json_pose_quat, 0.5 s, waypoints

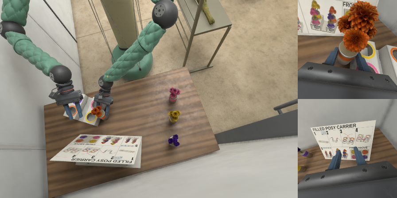R 969 -153 322, 81 8 -57, 10 -99 0, 39. L 900 -107 81, 75 -32 -58, -39 -92 0, 53. Base. Camera 1168 247 1059, -32 -4 -95, 9 99 -7
{"right": {"position": [0.969, -0.153, 0.322], "rotation": [0.024, -0.886, -0.044, -0.461], "gripper": 0.039}, "left": {"position": [0.900, -0.107, 0.081], "rotation": [0.090, 0.871, -0.177, 0.449], "gripper": 0.053}, "base": [0.000, 0.000, 0.000]}

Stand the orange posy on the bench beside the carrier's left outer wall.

{"right": {"position": [0.970, -0.154, 0.321], "rotation": [0.024, -0.886, -0.044, -0.460]}, "left": {"position": [0.897, -0.109, 0.065], "rotation": [0.090, 0.877, -0.181, 0.435], "gripper": 0.070}}
